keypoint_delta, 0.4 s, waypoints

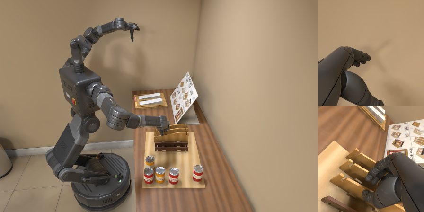R 32 963 1102, 13 99 9, -1 -9 100, 17, tips 15 31 124, 21 63 126, 4 63 125, -13 63 122, -28 66 109. L -183 476 1717, 19 87 46, -33 50 -80, 96, tips 15 12 123, 21 -106 124, 4 -106 125, -13 -107 122, -28 -104 102. Base. Camera 1843, 1 56 83, 100 -1 0

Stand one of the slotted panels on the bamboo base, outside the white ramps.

R500541500500501495500500504t500500500i500500499m499500499r500500500l500500500 L500500500
